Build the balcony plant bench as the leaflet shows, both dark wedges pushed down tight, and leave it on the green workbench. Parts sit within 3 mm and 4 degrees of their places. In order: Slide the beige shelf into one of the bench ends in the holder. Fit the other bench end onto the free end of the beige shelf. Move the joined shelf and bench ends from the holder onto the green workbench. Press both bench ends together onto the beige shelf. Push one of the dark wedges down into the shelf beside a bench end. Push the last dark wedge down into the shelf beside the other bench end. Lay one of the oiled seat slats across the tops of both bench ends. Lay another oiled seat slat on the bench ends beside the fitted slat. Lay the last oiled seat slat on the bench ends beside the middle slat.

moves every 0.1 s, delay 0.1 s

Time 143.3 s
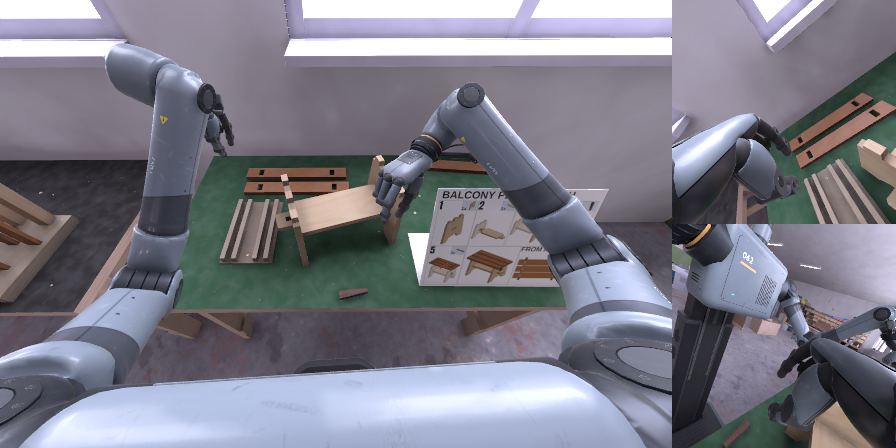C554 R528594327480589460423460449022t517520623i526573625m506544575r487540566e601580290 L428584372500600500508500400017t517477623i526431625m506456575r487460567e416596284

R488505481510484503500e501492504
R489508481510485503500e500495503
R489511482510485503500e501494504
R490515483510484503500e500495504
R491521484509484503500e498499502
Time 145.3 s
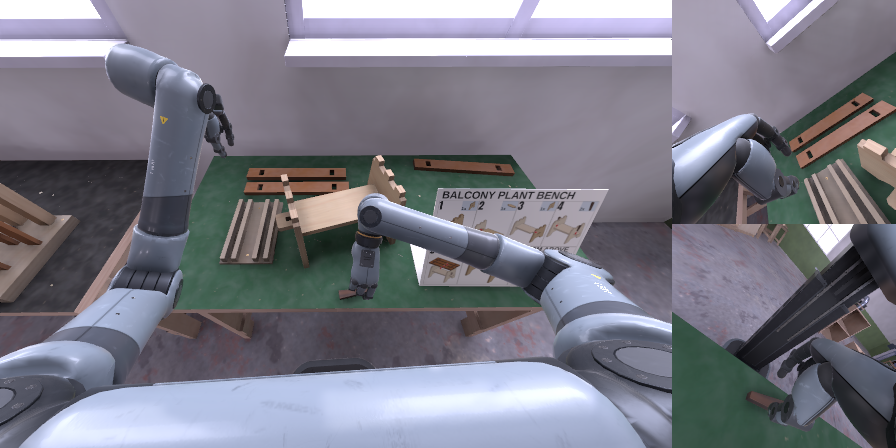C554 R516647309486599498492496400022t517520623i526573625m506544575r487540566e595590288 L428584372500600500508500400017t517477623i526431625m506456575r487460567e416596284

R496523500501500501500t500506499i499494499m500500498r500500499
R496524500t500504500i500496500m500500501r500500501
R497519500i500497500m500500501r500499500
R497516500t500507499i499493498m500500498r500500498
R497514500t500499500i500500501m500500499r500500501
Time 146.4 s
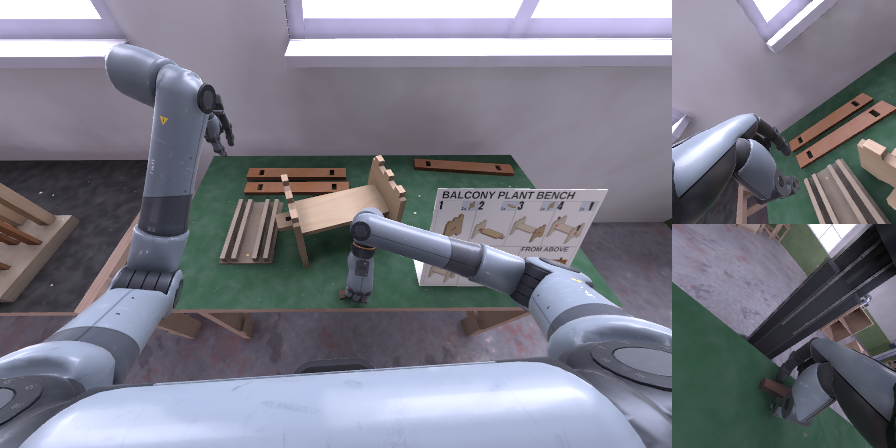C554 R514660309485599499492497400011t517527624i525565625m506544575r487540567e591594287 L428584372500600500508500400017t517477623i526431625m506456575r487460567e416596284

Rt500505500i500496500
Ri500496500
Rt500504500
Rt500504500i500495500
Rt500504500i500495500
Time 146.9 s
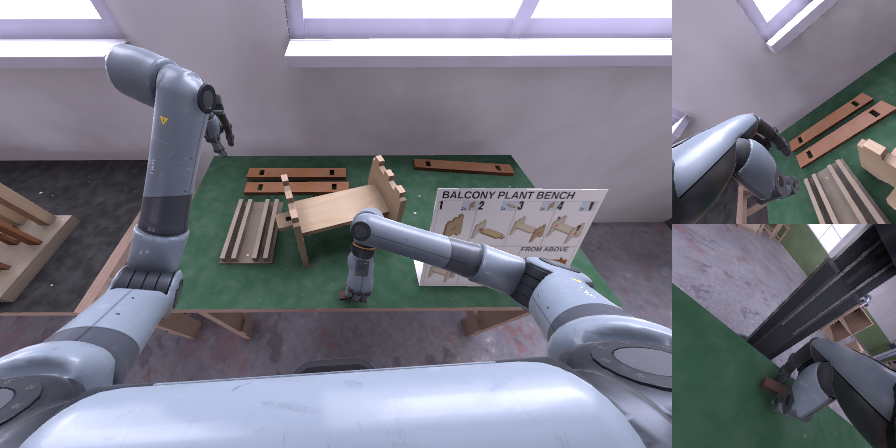C554 R514660309485599498492497400004t517533624i525562625m506544575r487540567e591594287 L428584372500600500508500400017t517477623i526431625m506456575r487460567e416596284

Ri500497499m500500499
Rt501508497i499491496m500500497r500500498
Rt502514495i499486494r500500497
Rt502514494i499485494m500500497r500500497
Rt503515495m500500497r500500497
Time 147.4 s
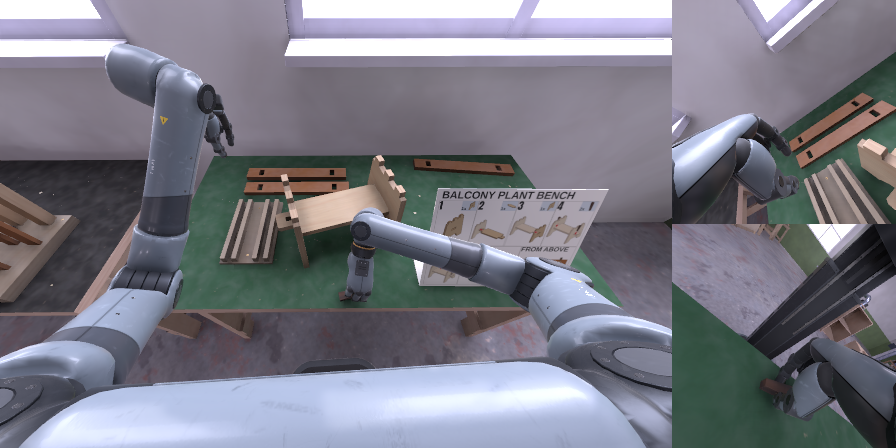C554 R514660309485599498492497400001t516535623i525560624m506544572r487540564e591594287 L428584372500600500508500400017t517477623i526431625m506456575r487460567e416596284

Rm500500497r500500497
Rt504514496m500500497r500500497
hold
Rm500500497r500500497
R500498500 L501499500499499499500t500502500i500498500
R500486500m500500497r500501498 L510492500497496495500
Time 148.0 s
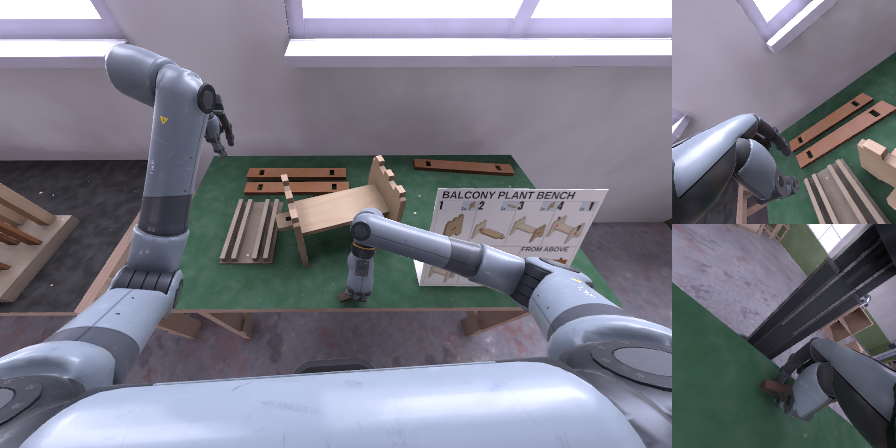C554 R514660309485599498492497400001t515535623i525560624m506544567r487540559e591594287 L428584372500600500508500400017t517477623i526431625m506456575r487460567e416596285

R499473501500500501500t504512497i499488496m500500497 L519484501494493491500
R497467507502502503500t503507498i499492498r500501499 L524481501491491488500
R494467513504505505500t503506498i499493498m500501499r500501499 L525482501490490487500
R491469521506508508500t503505499r500501499 L523487500491489488500e511486515
R488471526508511510500i499493498 L521492499491488488500e491484508
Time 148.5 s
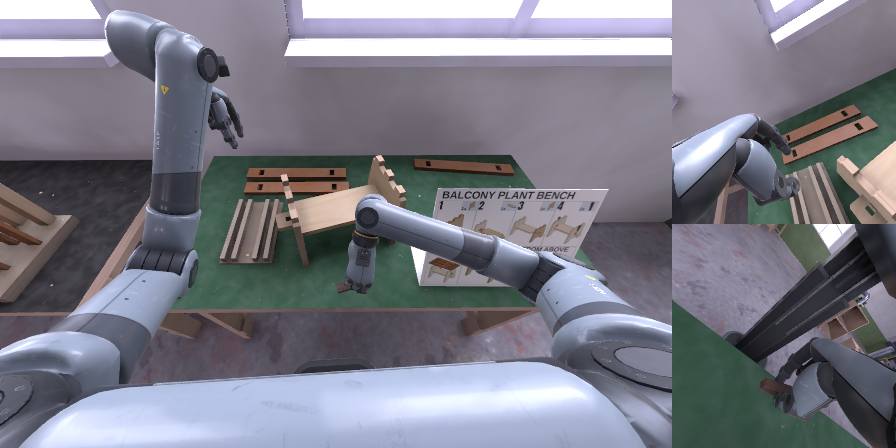C554 R512645313479598504487501401002t516534623i525560625m506545564r487542557e594590288 L439576372521597488522484404019t517478623i526429625m506456575r487460567e424589294

R486472528509512511500t502507498 L518498498490488489500e479485503
R485472529509512511500e506495500 L516503497490487489500e481488501
R486473529509511512500 L515505497491487490500e487492500
R486473529509511512500t502506498 L516506498491487490500e491494499
R487473528509511511500t502508498i499492497 L516506497491487489500e494497499
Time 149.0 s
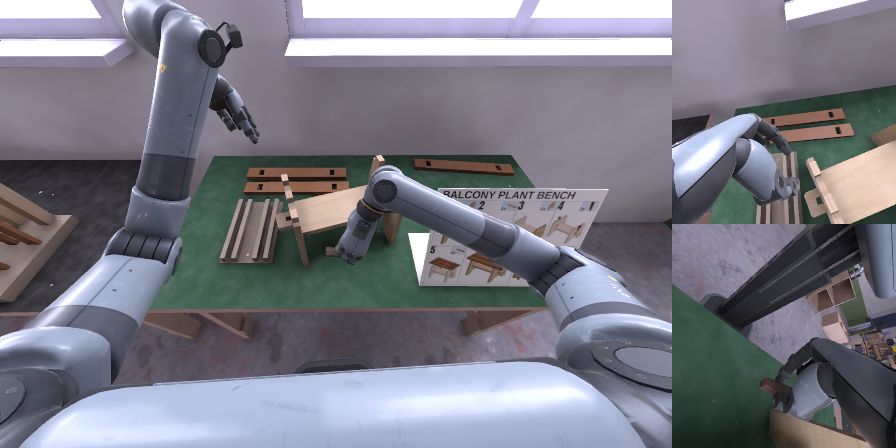C554 R504630329463589525465511407002t517534623i525560625m506545564r486542557e597588288 L450576371543588479538462416019t517478624i526429625m506456575r487460567e416583295

R486472529509512511500t502510497i499490496 L516506496491487489500e497499499
R485473528509512512500t502511497i499489496 L515506496491487490500e499501499
R485474528510511512500t503513496i499488495 L515507497491487490500e501502499
R485474528510511512500t504515496i499487495 L516507498491486490500e498501499
R485473529509512512500t504515495i499486494 L517506501492486490500e494498499
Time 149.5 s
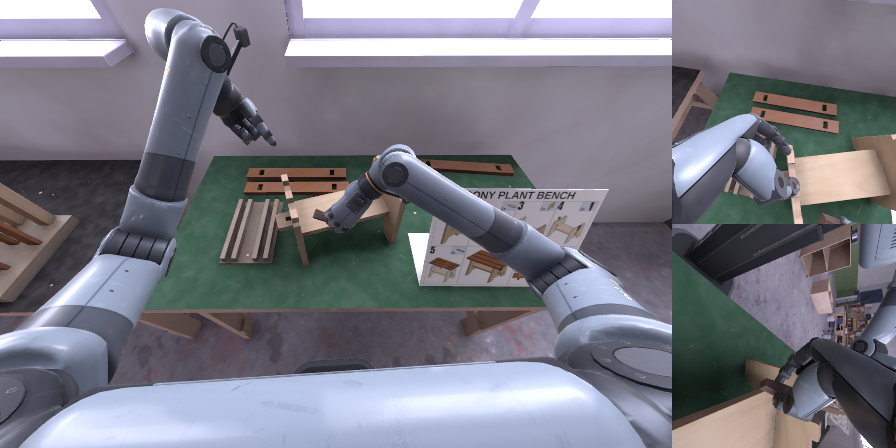C554 R496615346453574548443516420002t516534623i525559624m506545564r486542557e595589288 L459579369564574479547440435019t517478624i526429625m506456575r487460567e415583294

R485473528509512511500 L516506506494486492500e494496500
R485473528510511511500 L514505510496487494500e497495501
R485474528510511511500 L508503507499492497500e499497501
R486475528509511511500
R487478524508510510500
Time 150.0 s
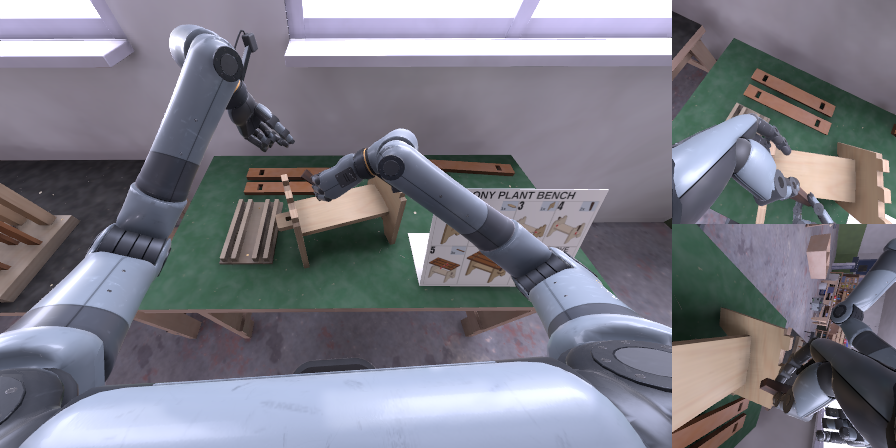C554 R487600362453555569424514437001t516535623i525560624m506545564r486542557e590592290 L466581373575565488552431450019t517478624i526429625m506456575r487460567e413582294

R490482519507508508500 L500499500500500499500
R494490509504504504500
Rt503512497i499488496r500501500 L500500500
R500500500t503510497i499489496
Rt503506498i500494498
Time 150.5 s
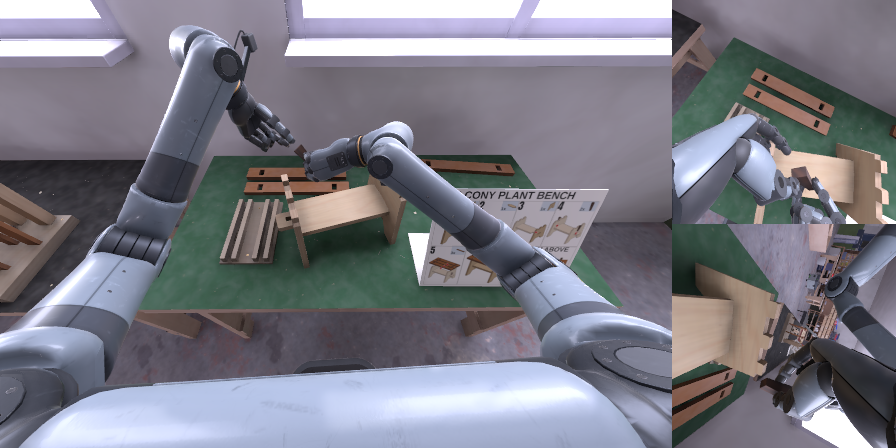C554 R484593369455545577417512445002t516534623i525560624m506545564r486543556e587593291 L466581373576564488551430450019t517478624i526429625m506456575r487460567e414582294

hold
hold
Rr500499500 L508507496501499498500t500497500i500503500e495504495
L516513492502498496500t500496499i500504499e490507490
L517514493t501489498i499511497m500500498r500500498e489504491
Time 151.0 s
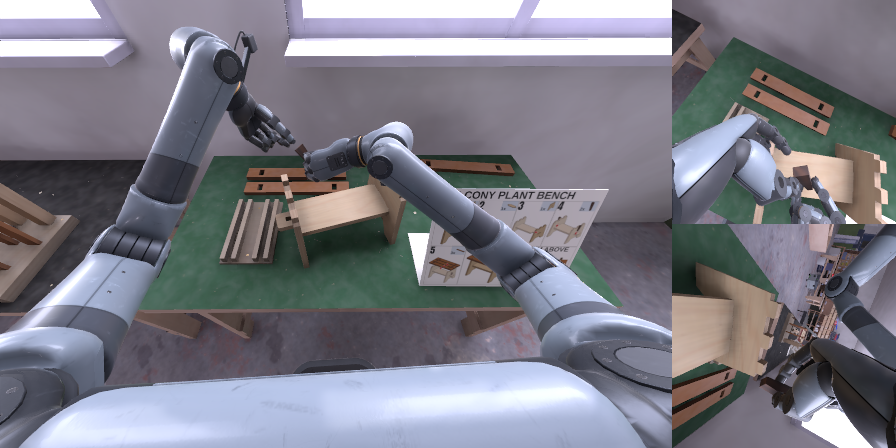C554 R484593369455545577418512445003t517534623i525560625m506545564r486543557e587593291 L469583372577563490551430450017t517477623i526431625m506456575r487460567e412583292

L513511496501499498500t500499500i500501500m500499500r500500501e491498496
L507507499t500495499i499506499m500500499r500500499e494498498
L502502500500500500500t499503501i500496501m500500501r500500501
Li500497501
Lt500501501i500499501
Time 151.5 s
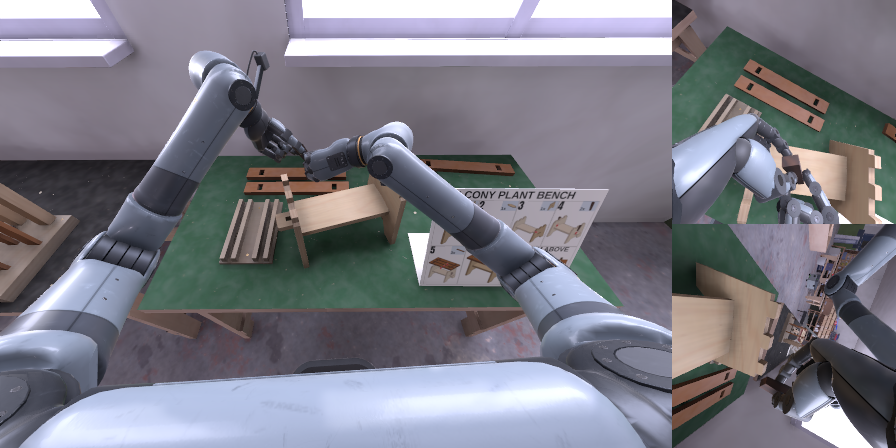C554 R484593369455545577418512445003t517534623i525560625m506545564r486542557e587593291 L473587370579561491550429450010t517472623i525436624m506456574r487460566e409583291

Lt500496501i500503501
Lt500495500i499505500
Lt500495500i499505500
Lt500495500i499506500
Rt501506499m500500501r500500501 Lt500496500i499506500
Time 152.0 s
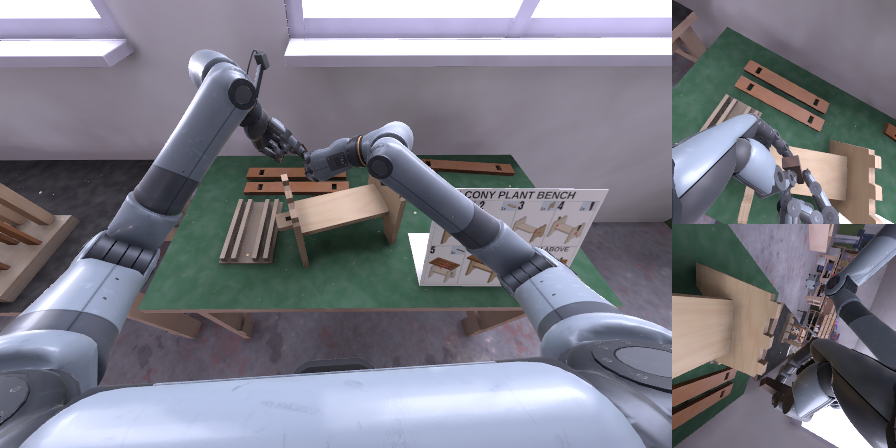C554 R484593369455545577418512445003t517534623i525560625m506545564r486542557e587593291 L473587370579561491550429450004t517468624i525440625m506456575r487460567e409583291

Lt501497499i500505498
Lt501488496i499512495m500500498r500500498
Lt502479492i498519491m500500497r500500497
Lt503477491i498521490m500500497r500500497
Lt504477492i498522490m500500497r500500497
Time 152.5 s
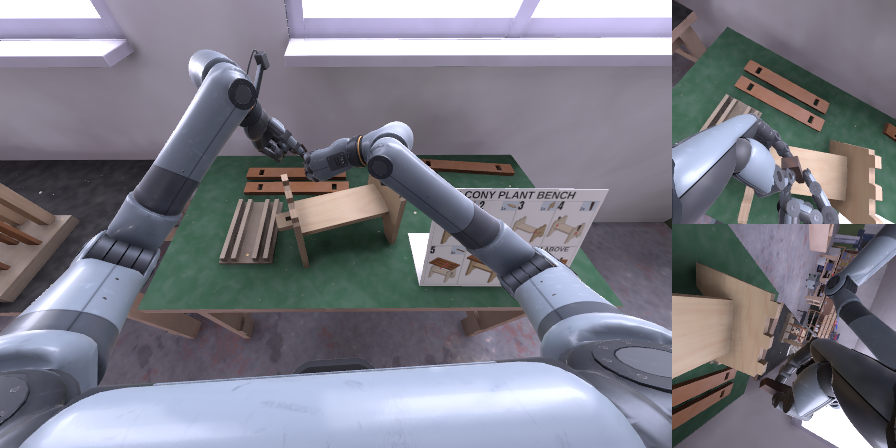C554 R484593369455545577417512445002t517534623i525560624m506545565r487542557e587593291 L473587370579561491550429450000t515466623i524442625m506456572r487460564e409583291

Lt505478492m500500497r500500497
Lm500500497r500500497
Lm500500497r500500497
hold
Rt501505499i499495499 Lm500500497r500499497
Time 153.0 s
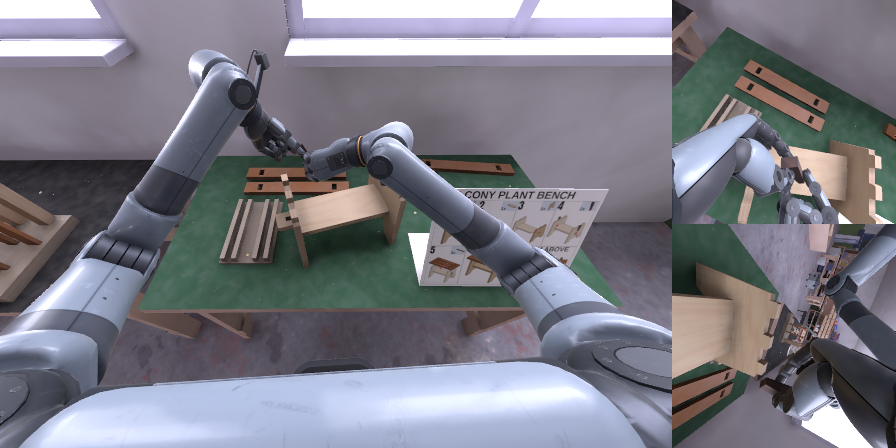C554 R484593369455545577417512445002t517534623i525560625m506545565r487542557e587593291 L473587370579561491550429450000t515465623i524442625m506456567r487460559e409583291

Rt501502500i500498500
Rt500499500i500500499 Lt506478492m500500497
Rt500498500i500501499 Lm500499498r500499499
Rt500498500i500502500
Rt500497500i500502500
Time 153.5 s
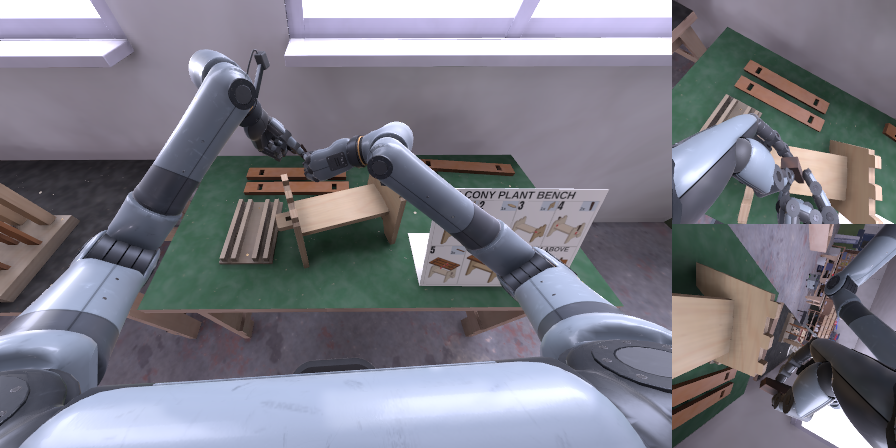C554 R484593369455545577418512445005t517532624i525563624m506545565r487542557e587593291 L473587370579561491550429450000t515465623i524442625m506455564r487458557e409583291

Rt500493500i500505500m500500502r500499501
Rt500493500i500506500m500499505r500499505
Ri500504500m500499507r500498506
Rt500497500m500499507r500499506
R502499498500501501500r500499504
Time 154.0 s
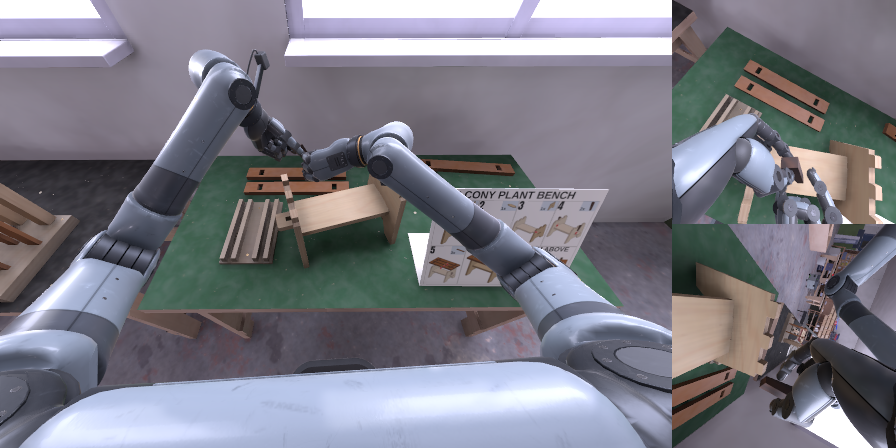C554 R484593369455545577418512445015t516524624i525569625m506544572r487540564e587593291 L473587370579561491550429450000t515465623i524442625m506455564r487458557e409583291

R509492486m500500503r500500503
R517486476499503501500 L499499498
R521486480495507502500 L494496493502502503500
R520491492492512504500 L486493488504505507500t507478491i498523489r500499500
R518496501491515506500 L477498484506508511500e479493489
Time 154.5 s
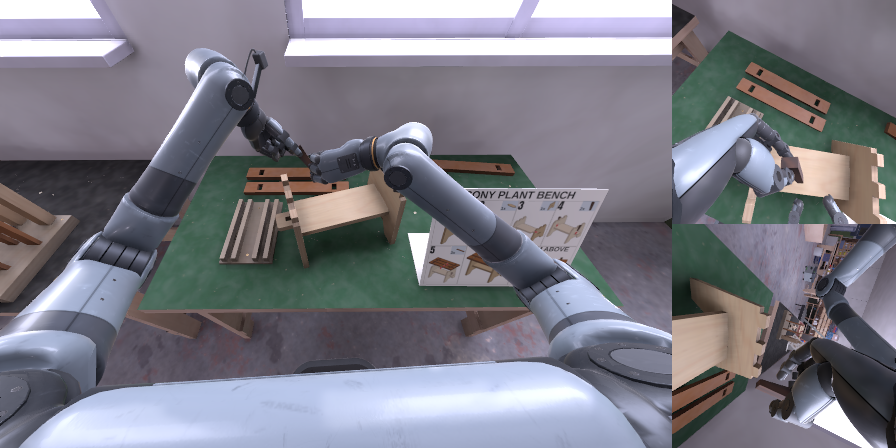C554 R492588362461548579412505454016t516524624i525569625m506544575r487540567e593595284 L470586368575565491551433446000t515465623i524442625m506455564r486458557e406582290

R516498505491515506500 L472505481507510513500e468488482
R515498506491515505500 L470509478508510514500e467489478
R516498505491515505500 L471510477508510514500e472493476
R517498505492515506500 L476518479507509513500
R517498506492515506500 L482526484506508512500
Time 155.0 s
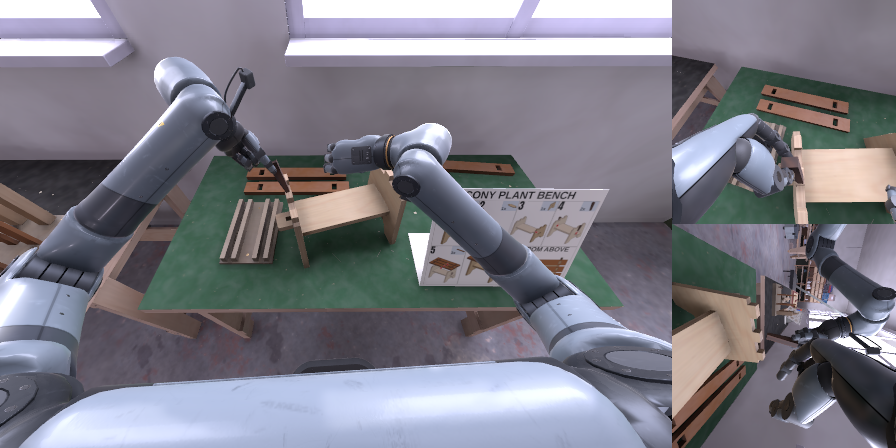C554 R502587365478558578403489481016t516524624i525569625m506544575r487540567e593599279 L455592356554583489554456429000t515465623i524442625m506455564r486457557e391579278

R516499506491515505500 L491533491503505508500
R516499507491515505500 L499536497501502503500t508478492
R516499507491515505500e490509496 L504535501
R517498507492515505500 L506531502
R517497506492515505500 L504519501500500500500
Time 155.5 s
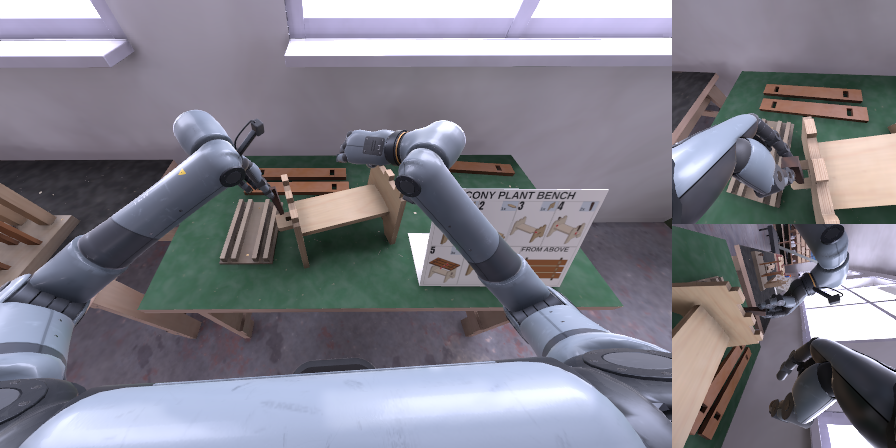C554 R512587368492569572403478511016t516524624i525569625m506544575r487540567e589604276 L454610354548587489554461425001t516466623i524442625m506455564r486457557e390584271

R517498506491516505500
R516498506491516506500
R516498506491515505500
R517498507491515505500
R517498507492515505500
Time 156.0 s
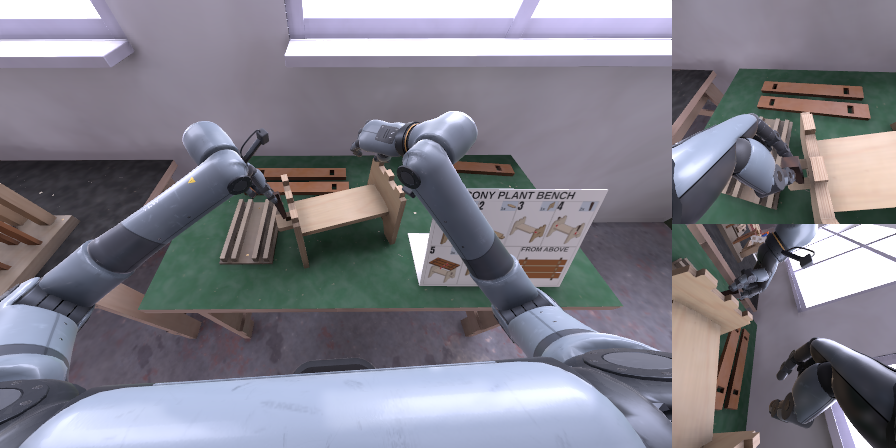C554 R521587371504581559413473542016t516524624i525569625m506544575r487540567e585605278 L454612354548587489553461425001t516466623i524442625m506455564r486457557e390584271

R517498506492515505500
R517498507491515505500
R517498507491515505500
R517498507492515505500
R517499507492515505500
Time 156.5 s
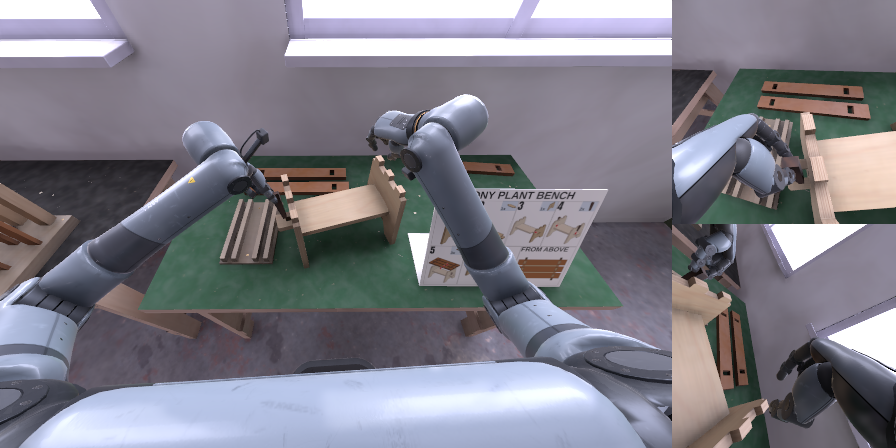C554 R531586374510590543432475568016t516524624i525569625m506544575r487540567e582605281 L454612354548587489554461425001t516466623i524442625m506455564r486457557e390584271

R517498507491515506500
R517498507491515506500
R518498507491515505500
R518498507491514505500
R517499507491515505500
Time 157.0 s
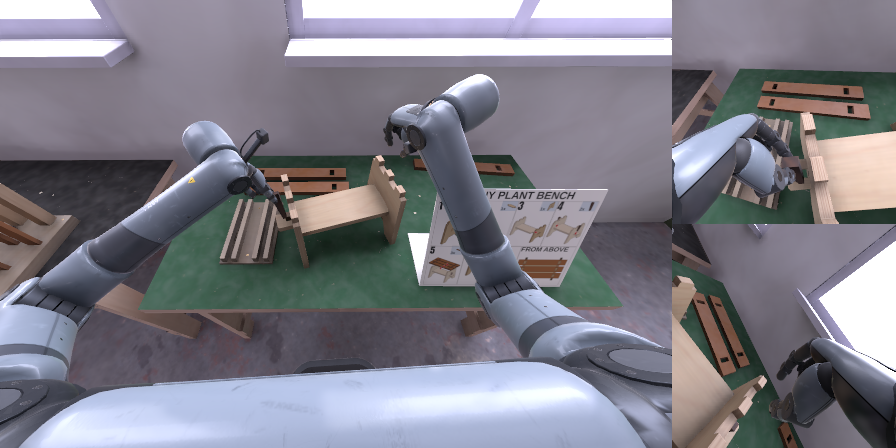C554 R540586377509597524456482588016t516524624i525569625m506544575r487540567e579602286 L454612354548587489554461425001t516466623i524442625m506455564r486457557e390584271

R517499506492515505500
R518498506492515505500
R519498507491515505500
R518498507491514505500
R515499506493512505500
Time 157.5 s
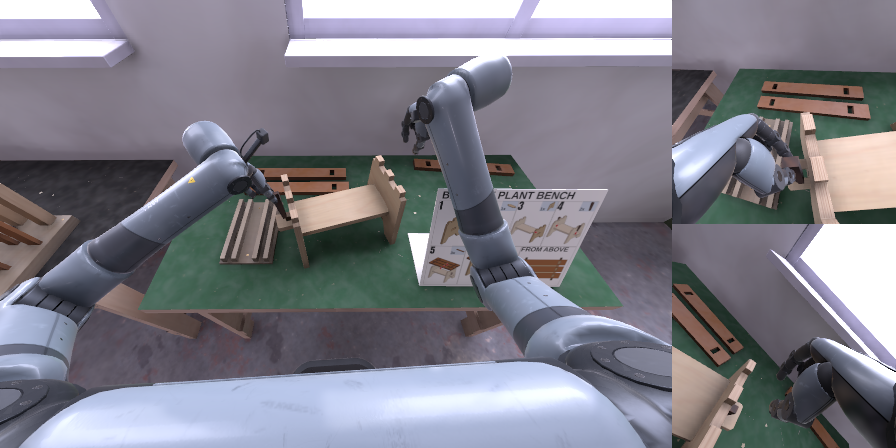C554 R550585380503600506484495599016t516524624i525569625m506544575r487540567e576598292 L454612354548587489554462425001t516466623i524442625m506455564r486457557e390584271

R512499505494511504500
R507500502 L500500499
R503499500499502500500
hold
R500500500
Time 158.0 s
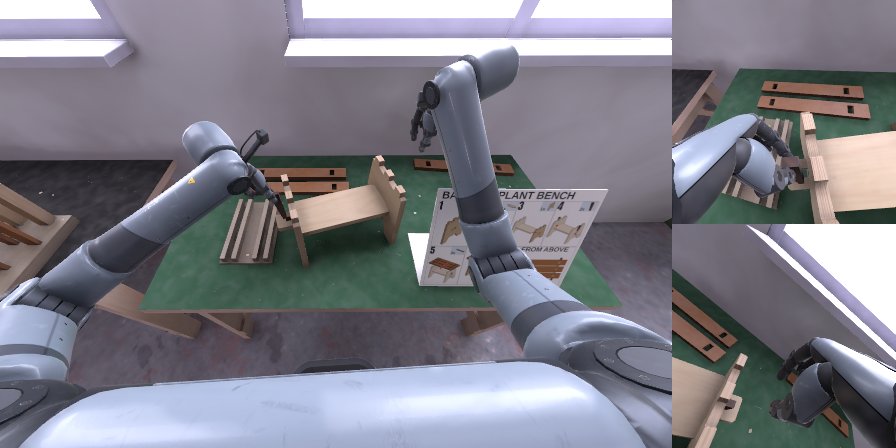C554 R553585381500600500494500600016t516524624i525569625m506544575r487540567e575597294 L454612354548587489553461425001t516466623i524442625m506455564r486457557e390585271

hold
hold
L503505503499498501500
L506510506498495502500
L505509506498496502500
L502506504499498501500
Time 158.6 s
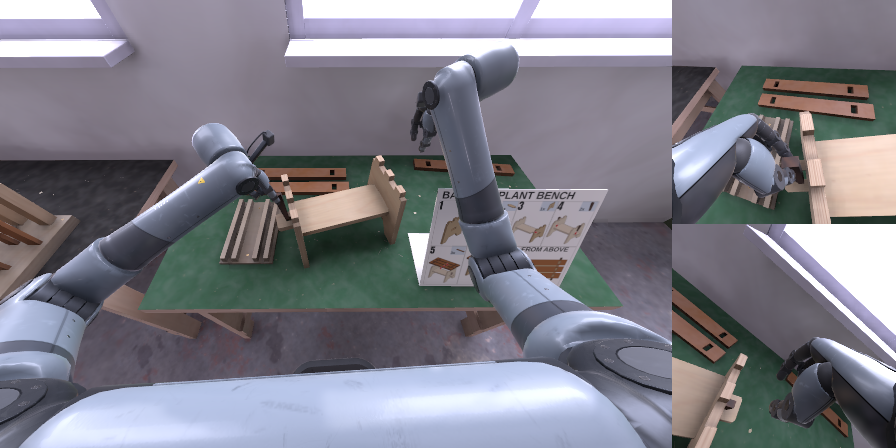C554 R553585381500600500494500600016t516524624i525569625m506544575r487540567e575597294 L456615356547588490558461428001t516466623i524442625m506455564r486457557e393585273

L500505503
L499504502
L499503501501500501500
L500504500503500501500
L501503499506500502500
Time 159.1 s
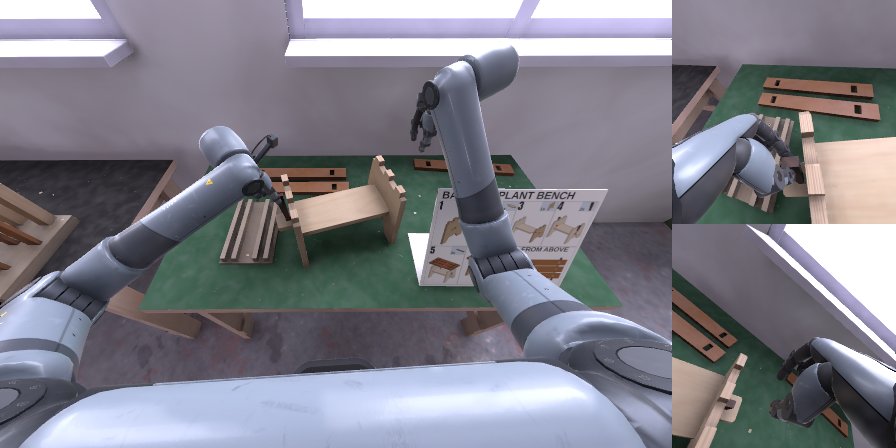C554 R553585381500600500494500600016t516524624i525569625m506544575r487540567e575597294 L455617357546589491558463428001t516466623i524442625m506455564r486457557e393586273

L502502496508500503500
L502502494508499503500
L502502494507500502500
L502503494507500502500
L502502495507500503500
